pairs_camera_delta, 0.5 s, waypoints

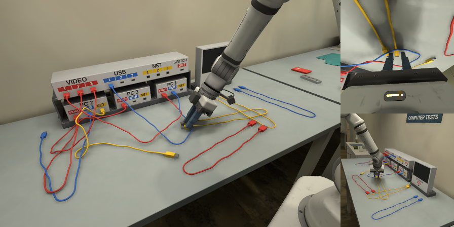R 65 33 671, -48 78 39, 16 52 -84, 22. Camera 412, -5 -85 -53

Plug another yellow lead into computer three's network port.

position x=+10 y=+5 z=+6 rotation rx=+0.0 ry=+0.0 rz=+0.1
